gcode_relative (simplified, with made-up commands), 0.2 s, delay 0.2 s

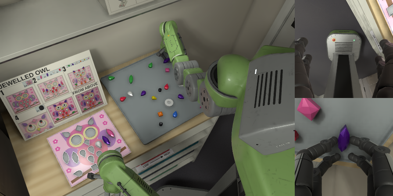R 221 -780 23, -12 -16 -98, 81 -59 0, 19, tips 18 -18 147, 18 17 147, -18 16 146, -18 -15 146. L 389 6 136, 0 0 -100, 0 -100 0, 126, tips 18 74 147, 18 -74 147, -18 -74 147, -18 74 147. Base. Camera 291 284 1224, 2 -54 -84, -99 -11 5

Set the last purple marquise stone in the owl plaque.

T1 G91 G1 X-0.2 Y0.2 Z11.4 A0.0 B0.0 C0.0 S3.6
